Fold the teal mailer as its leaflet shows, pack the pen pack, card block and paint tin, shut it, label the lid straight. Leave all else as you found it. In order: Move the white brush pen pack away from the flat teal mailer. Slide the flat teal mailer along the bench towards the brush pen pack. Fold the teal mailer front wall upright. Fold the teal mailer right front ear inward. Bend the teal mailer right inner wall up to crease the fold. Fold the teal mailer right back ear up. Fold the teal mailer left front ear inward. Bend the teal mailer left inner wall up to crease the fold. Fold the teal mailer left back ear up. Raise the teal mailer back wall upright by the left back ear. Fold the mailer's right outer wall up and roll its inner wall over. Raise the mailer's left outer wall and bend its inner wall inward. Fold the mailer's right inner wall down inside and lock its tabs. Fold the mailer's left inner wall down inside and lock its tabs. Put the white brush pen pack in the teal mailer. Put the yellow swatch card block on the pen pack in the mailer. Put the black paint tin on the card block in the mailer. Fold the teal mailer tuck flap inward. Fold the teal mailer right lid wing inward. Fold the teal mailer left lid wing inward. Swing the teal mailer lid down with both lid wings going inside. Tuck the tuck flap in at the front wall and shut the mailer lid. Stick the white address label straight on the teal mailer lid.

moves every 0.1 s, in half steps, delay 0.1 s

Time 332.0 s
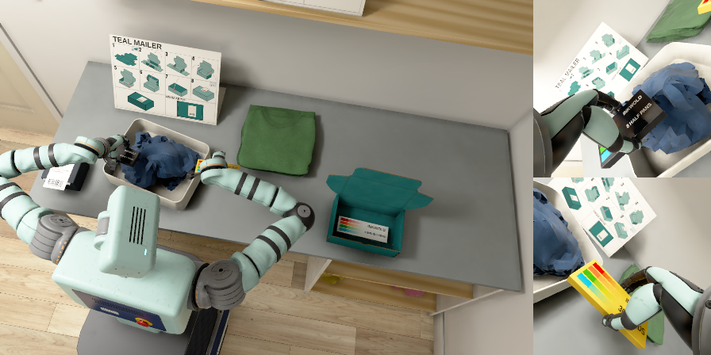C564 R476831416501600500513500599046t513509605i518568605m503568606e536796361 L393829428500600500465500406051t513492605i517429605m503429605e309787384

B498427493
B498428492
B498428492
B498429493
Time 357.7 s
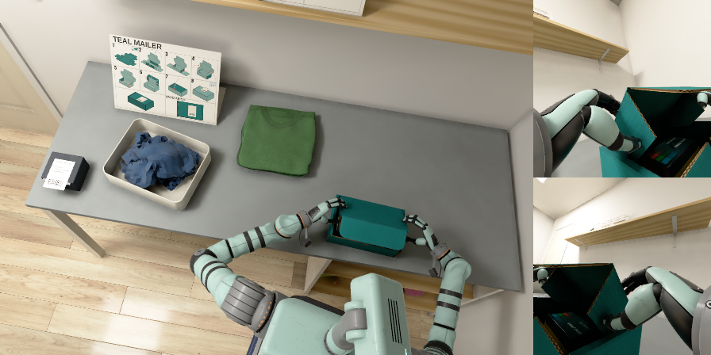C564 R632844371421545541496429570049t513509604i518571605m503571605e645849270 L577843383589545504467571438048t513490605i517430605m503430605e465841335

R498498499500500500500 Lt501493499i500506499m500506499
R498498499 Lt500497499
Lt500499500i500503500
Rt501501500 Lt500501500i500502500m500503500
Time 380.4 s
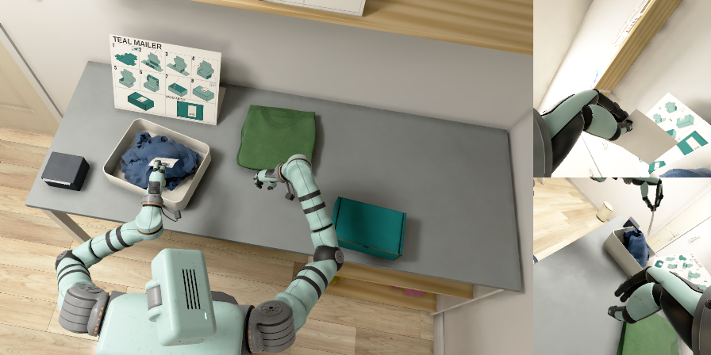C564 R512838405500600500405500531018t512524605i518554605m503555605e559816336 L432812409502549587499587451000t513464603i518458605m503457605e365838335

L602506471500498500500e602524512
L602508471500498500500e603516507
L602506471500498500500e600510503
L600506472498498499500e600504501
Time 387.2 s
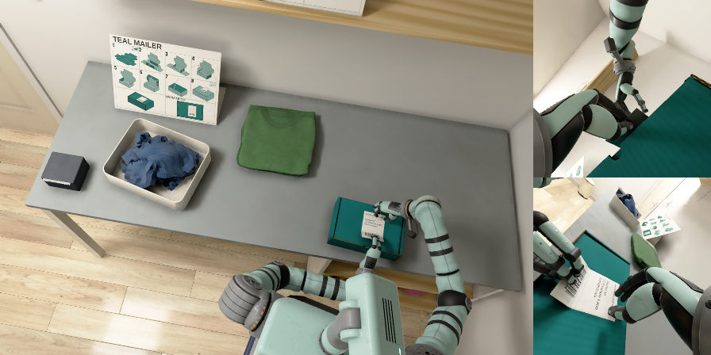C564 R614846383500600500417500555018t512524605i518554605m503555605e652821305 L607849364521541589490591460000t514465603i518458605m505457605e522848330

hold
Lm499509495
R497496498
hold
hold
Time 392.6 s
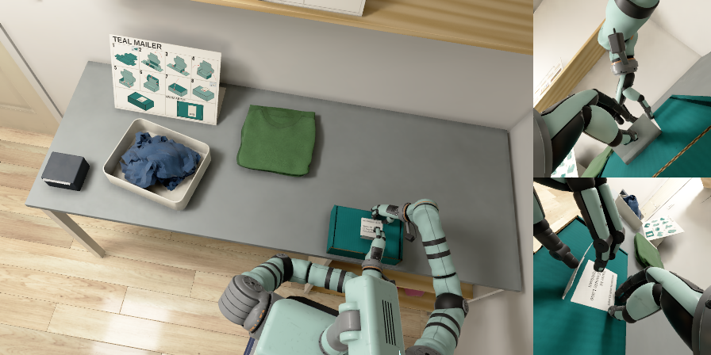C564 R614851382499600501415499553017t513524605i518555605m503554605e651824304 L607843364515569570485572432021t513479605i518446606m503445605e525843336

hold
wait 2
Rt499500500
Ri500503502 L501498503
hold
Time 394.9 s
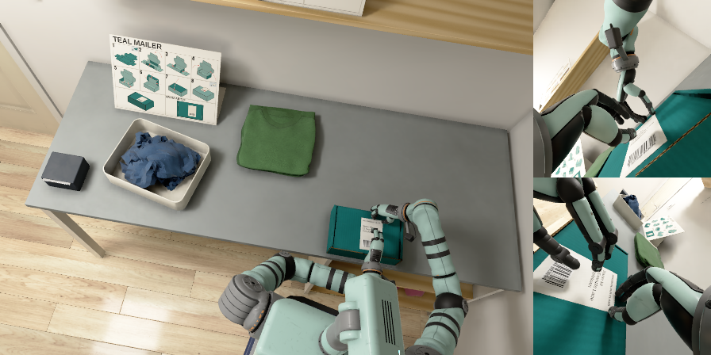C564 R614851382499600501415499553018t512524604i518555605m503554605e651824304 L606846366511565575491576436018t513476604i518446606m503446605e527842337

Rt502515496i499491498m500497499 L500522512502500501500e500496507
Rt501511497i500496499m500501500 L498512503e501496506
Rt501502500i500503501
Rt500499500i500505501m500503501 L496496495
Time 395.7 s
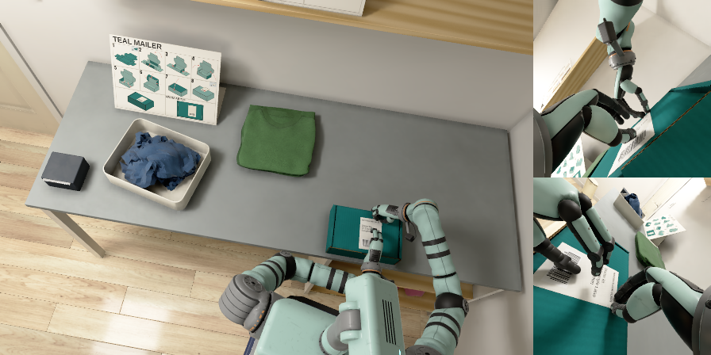C564 R614852382500600500415500553007t513530603i517548603m504552603e651824304 L606848365511564576491577437018t513476604i518446606m503446605e527842337

Rm500503501 L498512492t500499500e503498502
Rt500497501i500505502
Rt500499501i500504502 L498502499t500502500
Rt500501500i500503501m500501501 L498492492t500504500e503496502
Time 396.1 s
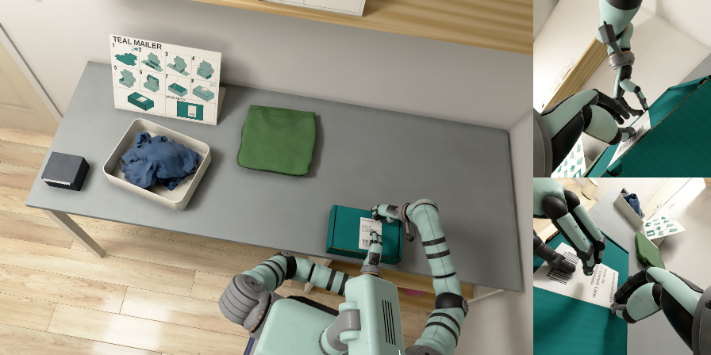C564 R614852382500600500415500553009t513529603i518549603m504553603e651824304 L606850364511564576491577437015t513473604i518446606m503446605e527841337

L496484483e507494504
Ri500503501 L495494485e505496503
Rm500501501 L495510492t500500501e502498501
Rt500500501 L497510498t500499500e502496501
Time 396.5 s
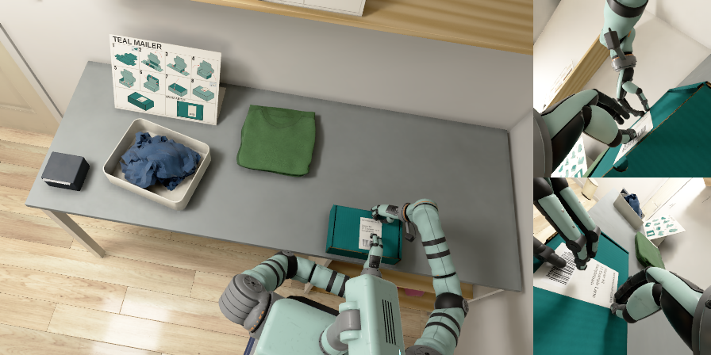C564 R614852382500600501415500553009t513530603i517549603m504553604e651824304 L605849361511564576491577437018t512477604i518446606m503446605e528841338

L498502499e504494505
L497492493t500503501e506494506
Rt500499500i500504501 L496486488e507494504
Rt500497501 L498494489e504498501
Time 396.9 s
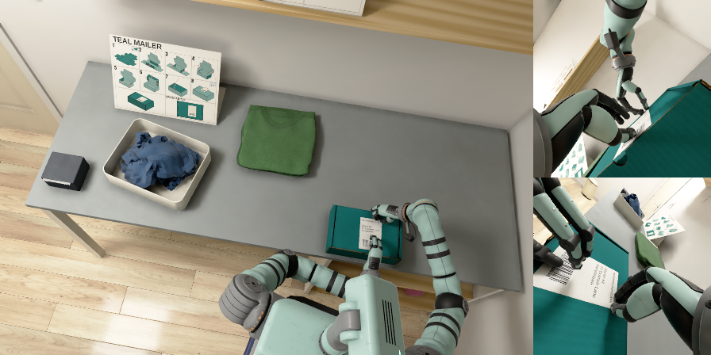C564 R614851382500600500415500553009t513530603i517550603m504553604e651824304 L605849359511564576491577437017t513475604i518446606m503446605e528840338

Ri500505502m500502501 L498508492e503502495
Rt500497501 L498510496
L498498499498500499500t500501500
L497472501492500502500t500503500
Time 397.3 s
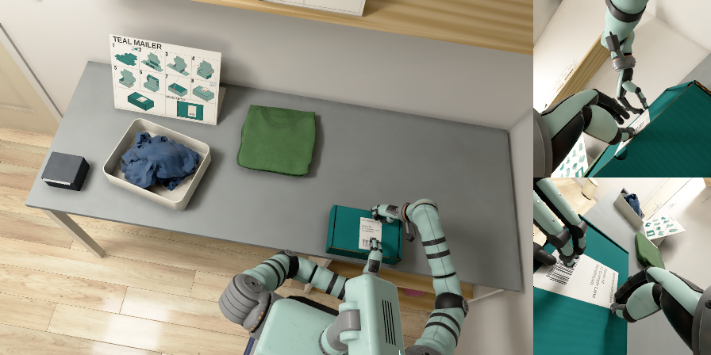C564 R614851382500600501415500553009t513530603i517550603m504553604e651824304 L605850358511564576491577437015t513473604i518446606m503446605e529840338

Rt500497501 L497452501486500503500e508486513
Rt500496501 L498464499490500501500e508486513
L498486499e504494505
hold
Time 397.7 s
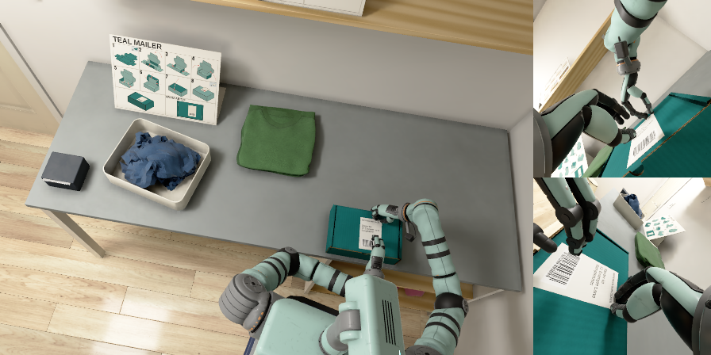C564 R614851382500600501415500553009t513529603i517550604m504553604e651824304 L605843357510570571490572431018t512476604i518446606m503446605e530838340

hold
R498482499t500495501i500506502m500503501 L470492514493504503500t500502500i500497500m500497500
R499456497498502499500t500488502i500513503m500510502 L439486527486510507500t500508500i500491500m500491500
R508446488500510500500t500477502i500522502m500521502 L422486532483514508500t500513500i500486500m500486500e420496553
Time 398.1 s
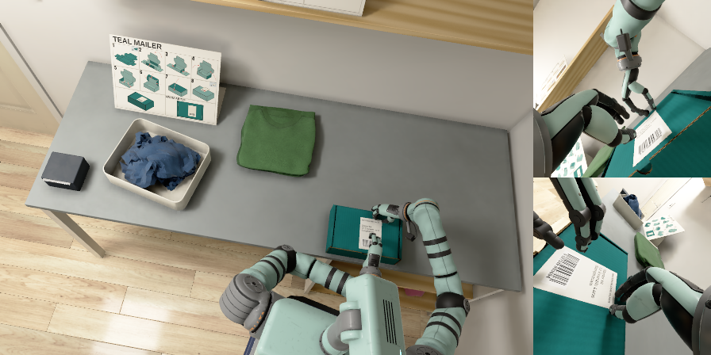C564 R614849382500600500415500553016t513526604i517554605m504555605e651823304 L601842359511572568487569429021t512477604i518444606m503444605e527838341

R520454473500520500500t501474501i500525500m500525501 L416490534480514509500t500517500i500483500m500485500e413490553
R530470458500528500500t500476499i500522499e533502457 L416492534480514509500t500518500i500482500m500483500e408484550
R539486451500532500500m500512498e533510445 L417492532482512510500t500517500i499485500m500482500e405474548
R543492452499534502500m500506499e534508441 L418492535481512511500t500513500i499490500e401462545
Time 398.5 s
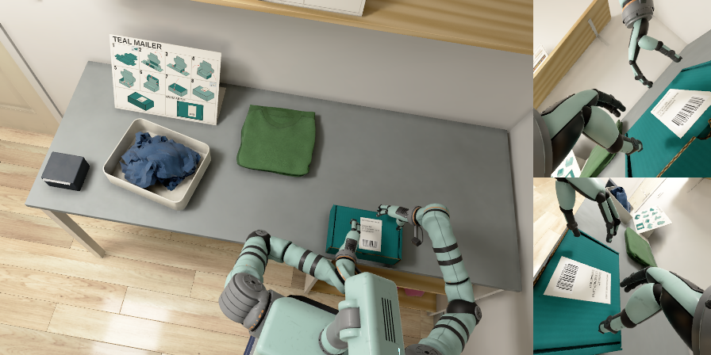C564 R620841376500600500426500567071t513498605i517583606m504580606e658821298 L583841367513582555475557422060t512496605i518424606m503425605e508837353

R541494452499534502500 L417492536479514510500i500494500e396450542
R539494451500536500500 L417494536479514510500e391436539
R541494452498536499500 L423494534480512509500e397430531
R541494452498534499500 L452494519490508505500
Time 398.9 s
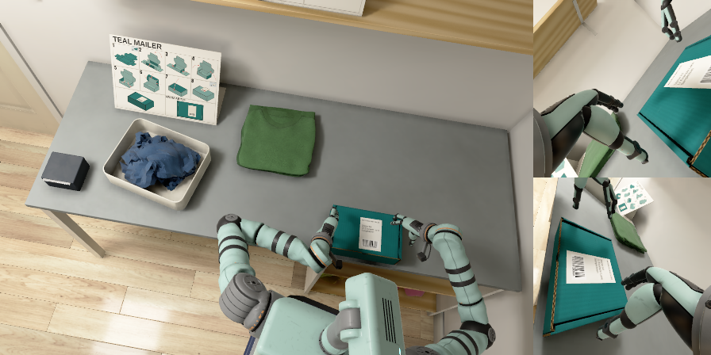C564 R629840365500600501447499585078t512494604i517585606m503585605e666822284 L565840374512591540462542418079t512507604i518415606m503415605e484826362

R542494451500534500500 L482496505496502502500
R544494450499536502500
R543494452497536501500
R541494452498534499500e513490447
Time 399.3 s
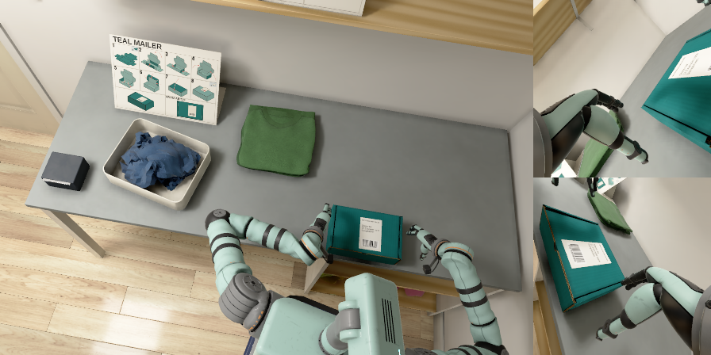C564 R639839355499600500472499596078t512494604i517585606m503585605e672820270 L561840376511592537459538417079t512507604i518415606m503415605e476820364

R536494456500532500500
R520494473500520500500
hold
R498498499498500499500
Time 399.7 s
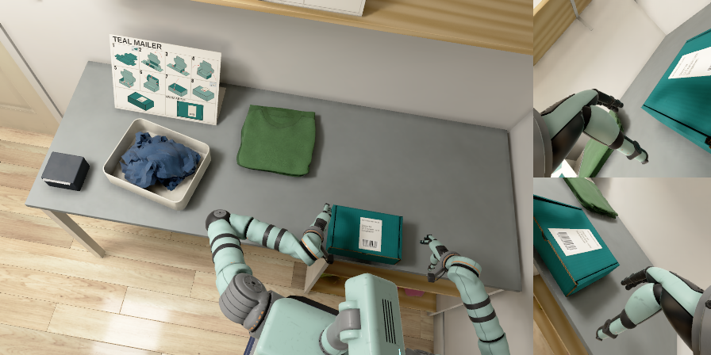C564 R645838347499600501491499600078t512494604i517585606m503585605e674818259 L561840376511592537460538417079t512507604i518415606m503415605e476820364

R498498499
hold
hold
L498496496
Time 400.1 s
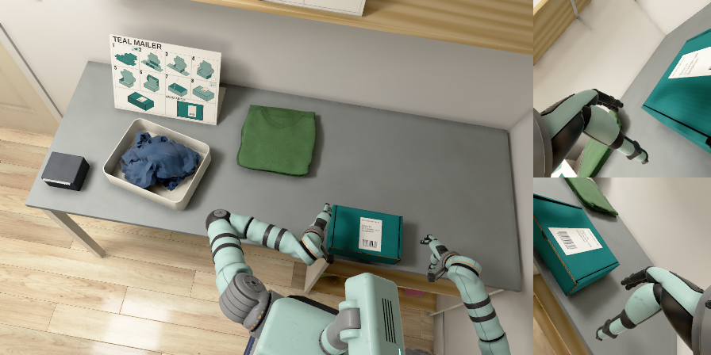C564 R645838347500600500491500600078t512494604i517585606m503585605e674818259 L561840376511592537460538417079t512507604i518415606m503415605e476820364

L499496494
hold
hold
hold
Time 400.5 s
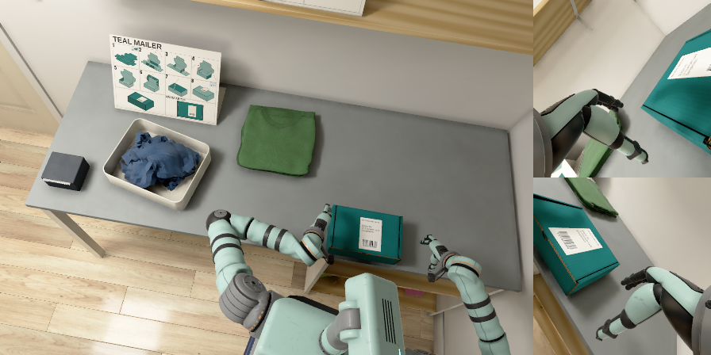C564 R645838347500600500491500600078t512494604i517585606m503585605e674818259 L561840375511592537460538417079t512507604i518415606m503415605e476820364

hold
hold
hold
hold
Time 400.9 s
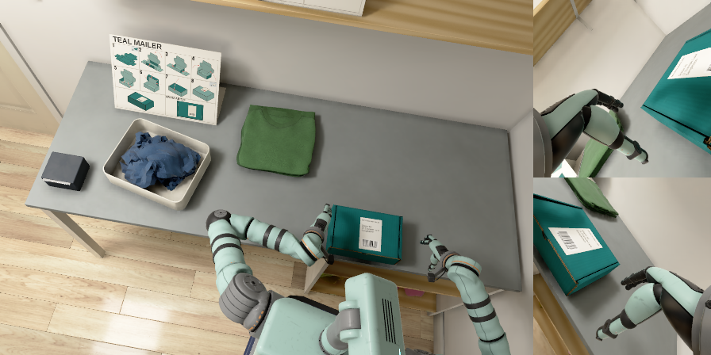C564 R645838347500600500491500600078t512494604i517585606m503585605e674818259 L561840375511592537460538417079t512507604i518415606m503415605e476820364

hold
hold
hold
hold
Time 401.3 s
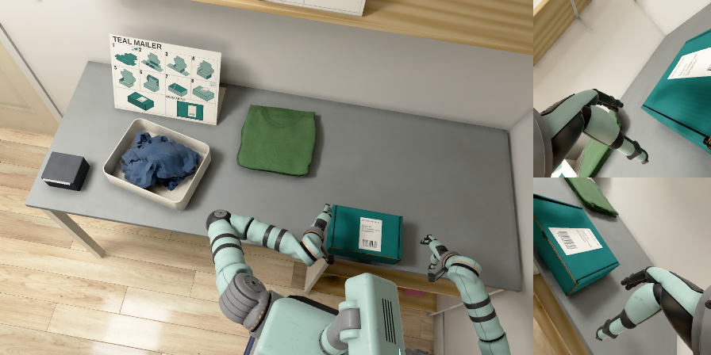C564 R645838347500600500491500600078t512494604i517585606m503585605e674818259 L561840375511592537460538417079t512507604i518415606m503415605e476820364

done
